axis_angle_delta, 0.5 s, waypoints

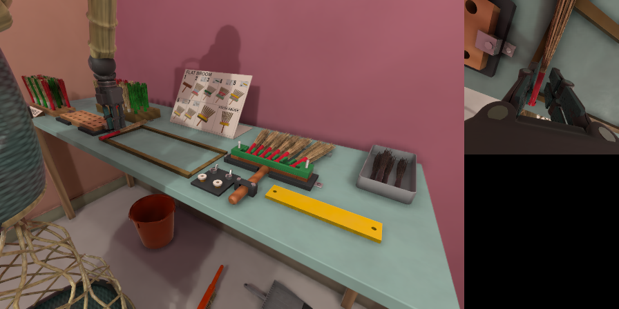R 456 245 57, 0 0 -100, 38 -93 0, 23. Base. Camera 175 -690 355, 65 62 -45, 70 -72 2

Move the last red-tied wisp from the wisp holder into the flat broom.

position: -0.1 -0.1 -2.2; rotation: -0.06 -0.14 -0.99 0.4
base: 0.0 0.0 0.0
